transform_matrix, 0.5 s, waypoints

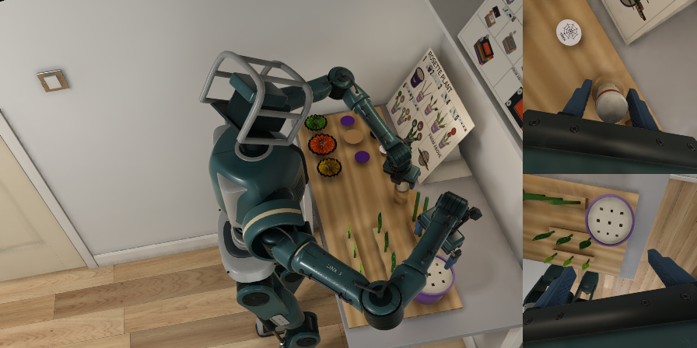R 449 -257 302, -5 10 -99, 36 -92 -11, 110. L 511 127 100, 22 21 -95, 70 -71 1, 54. Base. Camera 5 -1004 1609, 2 65 -76, 98 -15 -10
right matrix: 0.931 0.363 -0.048 0.449 0.366 -0.925 0.103 -0.257 -0.007 -0.113 -0.994 0.302; gripper: 0.110
left matrix: 0.679 0.699 0.224 0.511 0.667 -0.715 0.209 0.127 0.306 0.007 -0.952 0.100; gripper: 0.054
base: 0.000 0.000 0.000

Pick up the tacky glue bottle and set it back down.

right matrix: 0.931 0.363 -0.048 0.449 0.366 -0.925 0.103 -0.257 -0.007 -0.113 -0.994 0.301
left matrix: 0.679 0.699 0.224 0.511 0.668 -0.715 0.209 0.127 0.306 0.008 -0.952 0.100; gripper: 0.029
